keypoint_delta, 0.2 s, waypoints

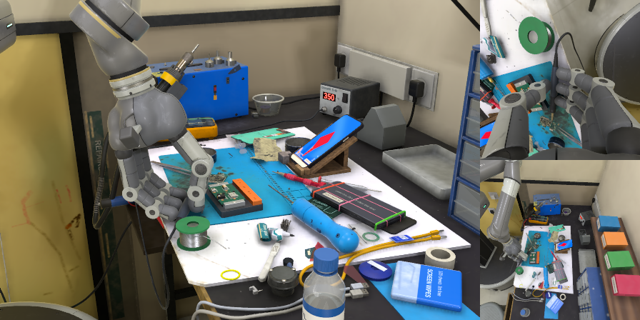R -102 360 731, 27 96 -3, -96 27 11, 8, tips 0 -29 179, 30 2 171, 0 3 172, -30 1 172. Base. Camera 381, -1 37 93, 100 1 0

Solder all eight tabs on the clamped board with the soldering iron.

R500495500492502500506498498t500512497i500494498m500497497r500500498 B500500500
